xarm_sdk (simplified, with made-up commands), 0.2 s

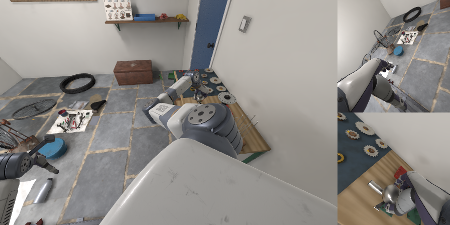R 191 -745 99, 1 1 -100, -75 -66 -1, 33, tips 16 14 124, 15 81 125, 6 44 69, -10 40 61, -21 40 55. L 623 50 144, 0 0 -100, -100 0 0, 96, tips 15 12 123, 21 -106 124, 4 -106 125, -13 -107 122, -28 -104 102. Base. Head -61 49. Camera 88 -69 663, 32 -58 -75, -88 -48 0
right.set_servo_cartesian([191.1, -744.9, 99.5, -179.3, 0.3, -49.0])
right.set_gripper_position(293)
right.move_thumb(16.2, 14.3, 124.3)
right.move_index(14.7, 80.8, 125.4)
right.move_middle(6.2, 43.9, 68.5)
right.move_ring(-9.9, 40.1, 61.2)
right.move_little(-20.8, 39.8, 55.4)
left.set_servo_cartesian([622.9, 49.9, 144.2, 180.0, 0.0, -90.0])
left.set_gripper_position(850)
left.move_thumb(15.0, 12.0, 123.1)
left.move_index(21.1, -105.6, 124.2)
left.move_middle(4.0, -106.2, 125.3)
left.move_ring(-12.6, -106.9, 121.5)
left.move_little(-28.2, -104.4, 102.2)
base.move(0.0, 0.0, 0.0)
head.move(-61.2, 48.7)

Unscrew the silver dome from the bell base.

right.set_servo_cartesian([190.7, -745.0, 99.9, -179.8, -0.1, -20.8])
right.set_gripper_position(165)
right.move_thumb(15.2, 25.2, 122.8)
right.move_index(15.7, 67.7, 123.9)
right.move_middle(6.3, 43.9, 65.5)
right.move_ring(-10.0, 40.2, 58.9)
right.move_little(-20.9, 39.8, 53.4)
left.set_servo_cartesian([622.7, 50.1, 143.6, 180.0, 0.0, -90.0])
base.move(-0.1, -0.1, 0.0)
head.move(-61.1, 48.7)
